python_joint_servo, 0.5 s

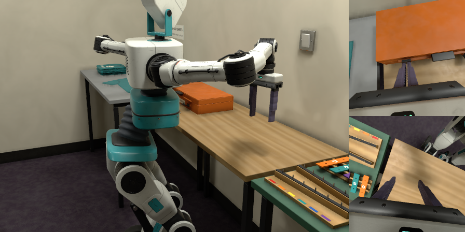R joints 104 57 -93 112 -79 96 28, 416 -257 163, 0 0 -100, -45 89 0, 80. L joints 83 136 -98 111 99 -48 -18, 216 639 66, 47 10 -88, 20 -98 0, 6. Torso joints 297. Base. Camera -155 -1478 576, 18 94 -30, 98 -19 -1
right.servo_j([1.821, 0.997, -1.615, 1.950, -1.380, 1.674, 0.495])
right.gripper.move(0.080)
left.servo_j([1.445, 2.381, -1.711, 1.940, 1.731, -0.841, -0.321])
left.gripper.move(0.006)
torso.move(0.297)
base.move(0.000, 0.000, 0.000)

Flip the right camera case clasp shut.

right.servo_j([1.824, 0.996, -1.614, 1.949, -1.378, 1.676, 0.495])
left.servo_j([1.431, 2.497, -1.715, 2.118, 1.740, -0.854, -0.284])
left.gripper.move(0.008)
torso.move(0.296)
